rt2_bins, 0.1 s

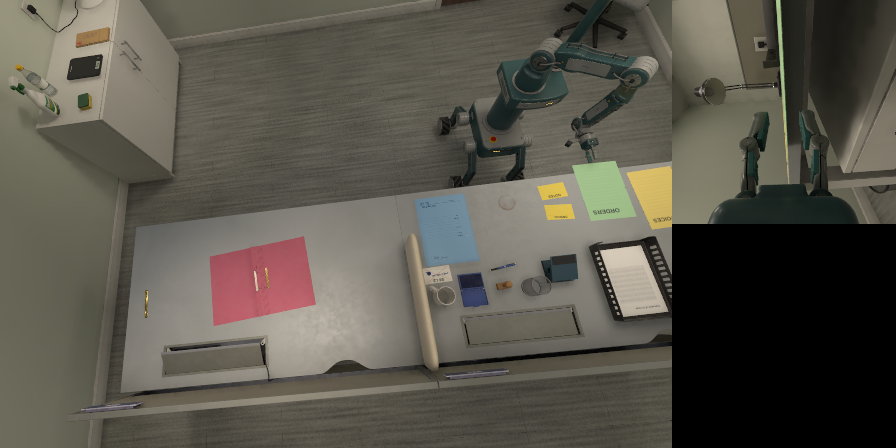R 465 247 753, 100 2 -5, -5 -1 -100, 28. Base. Camera 1167 -978 2302, -30 -6 -95, 7 99 -9

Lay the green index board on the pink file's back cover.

0 135 128 128 128 126 128 155 128 128 128
